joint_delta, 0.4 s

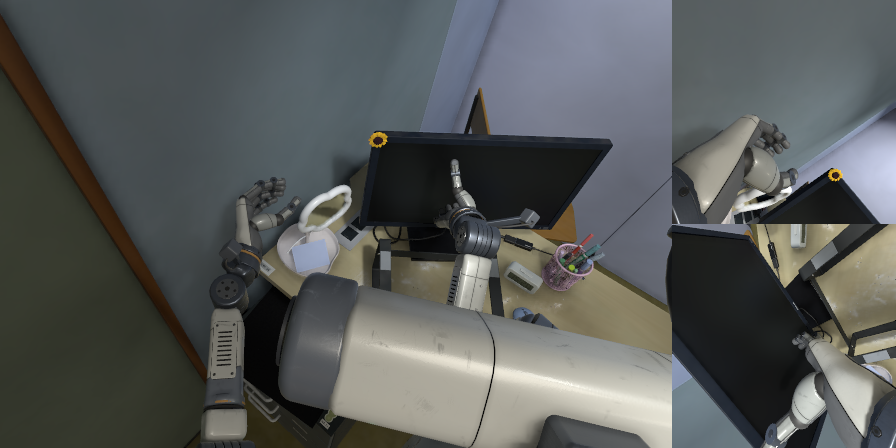R joints 5 -1 53 120 4 -64 151, 367 -534 339, 83 -56 5, -12 -27 -96, 96, tips 15 -36 106, 21 130 107, 4 131 108, -13 131 104, -31 125 83. L joints 38 -8 -41 58 108 -18 -1, 538 -221 389, -5 -100 0, -100 5 -6, 32, tips 15 -23 124, 21 -70 126, 4 -70 125, -12 -70 122, -27 -73 109. Torso joints 724. Camera 117 101 1038, 39 -43 -81, -68 -73 6

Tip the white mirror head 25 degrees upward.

R500498501498500503498500t500500500i500500500m500500500r500500500l500500500 L495495512498488492500499t500500500i500501499m500501500r500500500l500500500 T457
